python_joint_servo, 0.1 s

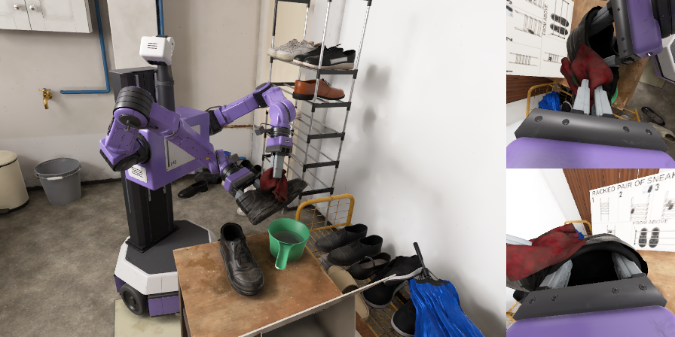R joints 142 17 44 126 -112 -83 -20, 543 -93 763, 94 -11 -33, -15 -98 -10, 74. L joints 126 24 70 85 108 72 -91, 547 -9 823, 21 -43 -88, -78 46 -42, 11. Torso joints 419. Base. Camera 951 -834 1277, -46 77 -43, 84 54 6
right.servo_j([2.470, 0.293, 0.760, 2.207, -1.949, -1.441, -0.356])
right.gripper.move(0.074)
left.servo_j([2.193, 0.423, 1.213, 1.484, 1.887, 1.256, -1.582])
left.gripper.move(0.011)
torso.move(0.419)
base.move(0.000, 0.000, 0.000)

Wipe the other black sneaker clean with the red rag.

right.servo_j([2.473, 0.301, 0.762, 2.212, -1.953, -1.441, -0.340])
right.gripper.move(0.094)
left.servo_j([2.188, 0.584, 1.172, 1.528, 1.869, 1.302, -1.720])
left.gripper.move(0.006)
